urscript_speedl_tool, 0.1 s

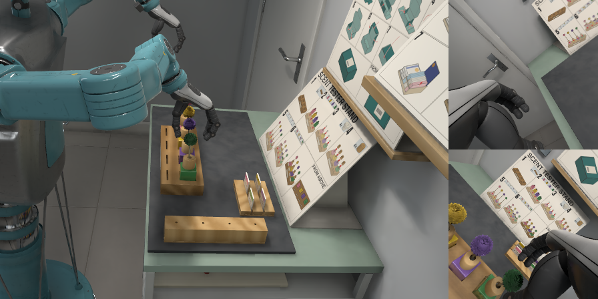R -5 544 958, -1 100 -5, 98 2 19, 54, tips 15 12 124, 23 81 125, 6 81 126. L -123 502 1429, -1 100 0, -96 -1 -29, 50, tips 15 -14 124, 24 -79 125, 6 -79 125. Base. Camera 715, 7 52 85, 99 -13 0

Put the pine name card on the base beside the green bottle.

speedl(in_tool([-0.057, 0.080, -0.103, -0.02, 0.04, 0.09]), a=5) # right
rq_move(110) # right
set_thumb([0.000, 0.000, 0.000]) # right
set_index([0.000, 0.000, 0.000]) # right
set_middle([0.000, 0.000, 0.000]) # right
speedl(in_tool([0.000, 0.000, 0.000, 0.00, 0.00, 0.00]), a=5) # left
rq_move(123) # left
set_thumb([0.000, 0.000, 0.000]) # left
set_index([0.000, 0.000, 0.000]) # left
set_middle([0.000, 0.000, 0.000]) # left
set_base([0.000, 0.000, 0.00])
